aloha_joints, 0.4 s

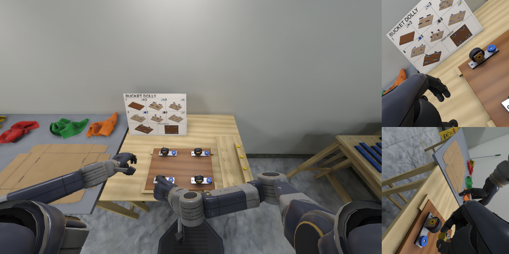R joints 20 36 -112 114 -4 -68 12, 279 104 148, 51 -5 -86, 9 100 0, 4, tips 14 32 124, 16 58 124, 6 45 63, -10 43 56, -22 42 51. L joints 87 81 -131 118 19 -39 70, 381 302 137, 0 0 -100, -100 0 0, 42, tips 15 -18 124, 24 -75 125, 6 -76 125, -10 -40 66, -21 -40 59. Torso joints 699. Base. Head 0 49. Camera 111 2 758, 66 0 -75, 0 -100 0
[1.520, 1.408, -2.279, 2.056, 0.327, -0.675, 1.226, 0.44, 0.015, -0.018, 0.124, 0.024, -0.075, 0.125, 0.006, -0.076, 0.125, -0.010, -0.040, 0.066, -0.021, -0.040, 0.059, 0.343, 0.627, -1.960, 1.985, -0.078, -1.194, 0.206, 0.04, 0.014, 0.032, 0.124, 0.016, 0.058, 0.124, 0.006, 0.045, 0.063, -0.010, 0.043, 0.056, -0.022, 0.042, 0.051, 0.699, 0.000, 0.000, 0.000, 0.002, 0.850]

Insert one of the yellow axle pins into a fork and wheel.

[1.518, 1.408, -2.277, 2.056, 0.329, -0.677, 1.226, 0.44, 0.015, -0.018, 0.124, 0.024, -0.075, 0.125, 0.006, -0.076, 0.125, -0.010, -0.040, 0.066, -0.021, -0.040, 0.059, 0.060, 0.493, -1.927, 1.611, -0.490, -1.055, 0.332, 0.00, 0.016, 0.043, 0.121, 0.018, 0.047, 0.121, 0.006, 0.045, 0.063, -0.010, 0.043, 0.057, -0.022, 0.042, 0.052, 0.699, 0.000, 0.000, -0.001, 0.000, 0.849]
